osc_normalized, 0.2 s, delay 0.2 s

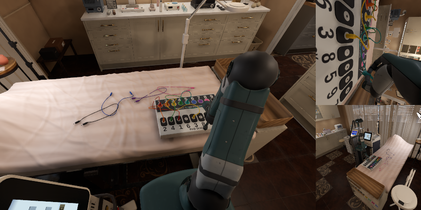R 481 -301 124, 16 -74 -65, 98 21 0, 0, tips 18 37 106, 18 57 108, 6 45 62. Base. Head -12 49. Camera 16 156 798, 64 -14 -75, -21 -98 0

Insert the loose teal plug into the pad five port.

[0.003, 0.004, -0.008, 0.000, 0.000, 0.000, 1.00, 0.000, 0.000, 0.000, 0.000, 0.000, 0.000, 0.000, 0.000, 0.000, 0.000, 0.000, 0.000, 0.000, 0.000]
